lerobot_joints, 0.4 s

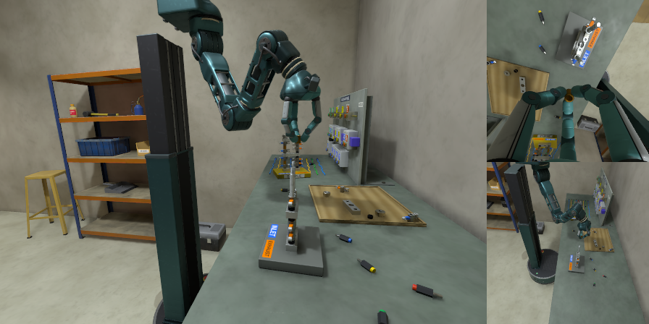R joints 46 32 108 22 -105 158, 427 -307 280, 0 0 -100, -98 21 0, 11, tips 0 -12 153, 13 8 152, -13 7 152. Torso joints 829. Base. Camera 412 -929 342, -21 96 -20, 98 21 -3
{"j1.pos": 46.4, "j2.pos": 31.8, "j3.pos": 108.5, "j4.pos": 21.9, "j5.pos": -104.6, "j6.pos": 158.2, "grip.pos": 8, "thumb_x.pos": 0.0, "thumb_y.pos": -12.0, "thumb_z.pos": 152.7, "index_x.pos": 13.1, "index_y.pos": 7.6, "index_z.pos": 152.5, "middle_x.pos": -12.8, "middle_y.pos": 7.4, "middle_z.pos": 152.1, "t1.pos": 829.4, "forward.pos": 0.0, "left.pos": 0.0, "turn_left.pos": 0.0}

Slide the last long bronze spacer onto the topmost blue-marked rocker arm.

{"j1.pos": 50.2, "j2.pos": 32.1, "j3.pos": 106.2, "j4.pos": 20.7, "j5.pos": -102.3, "j6.pos": 158.4, "grip.pos": 0, "thumb_x.pos": 0.0, "thumb_y.pos": -8.6, "thumb_z.pos": 150.7, "index_x.pos": 8.9, "index_y.pos": 6.5, "index_z.pos": 150.9, "middle_x.pos": -8.2, "middle_y.pos": 4.6, "middle_z.pos": 149.9, "t1.pos": 829.4, "forward.pos": 0.0, "left.pos": 0.0, "turn_left.pos": 0.0}
